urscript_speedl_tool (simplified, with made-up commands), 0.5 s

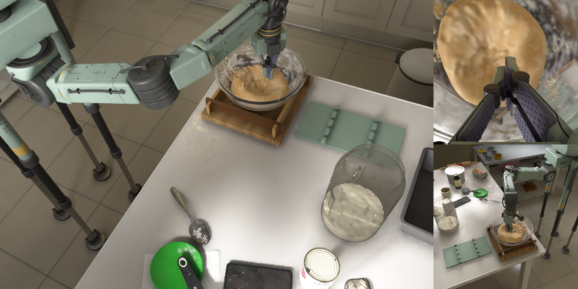R 100 792 839, 1 100 0, 96 -1 29, 0. Base. Camera 912, -5 81 59, 100 6 0

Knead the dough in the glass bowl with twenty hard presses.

speedl(in_tool([0.003, -0.001, 0.114, 0.00, 0.00, 0.00]), a=5)
rq_move(255)
set_base([0.000, 0.000, 0.000])
